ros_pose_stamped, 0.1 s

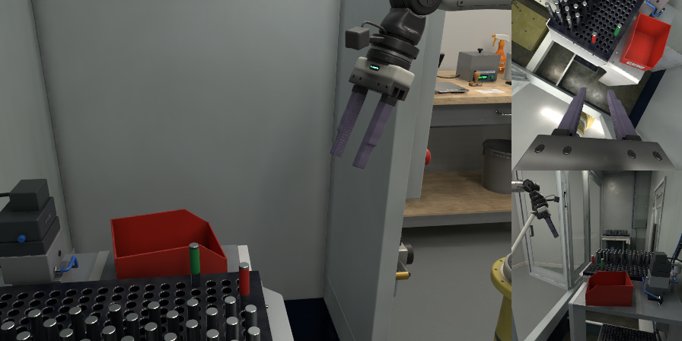R 436 85 1189, 36 12 -92, 42 -91 5, 40. Camera 645 735 1431, -10 -92 -37, -99 11 0
pose: {position: {x: 0.4358, y: 0.0846, z: 1.1885}, orientation: {x: -0.957, y: -0.216, z: -0.195, w: 0.019}}
gripper: {position: 0.0400}

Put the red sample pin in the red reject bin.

pose: {position: {x: 0.4771, y: 0.1068, z: 1.1606}, orientation: {x: -0.933, y: -0.228, z: -0.272, w: 0.055}}
